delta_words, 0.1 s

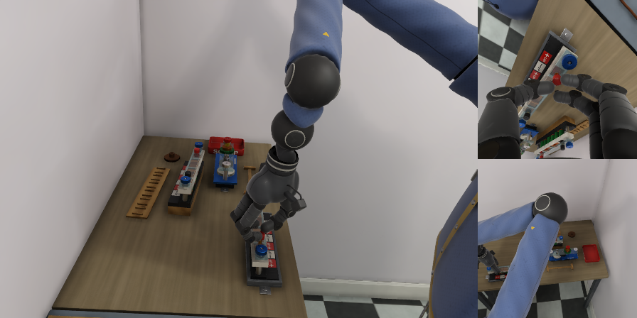R 83 513 681, -13 98 13, -86 -4 -51, 3, tips 0 -16 160, 15 14 162, -15 4 156. Base. Camera 611, 3 45 89, 100 -8 0

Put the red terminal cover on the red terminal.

R down 5 close 3t500507496i500487492m500500500 B500500500
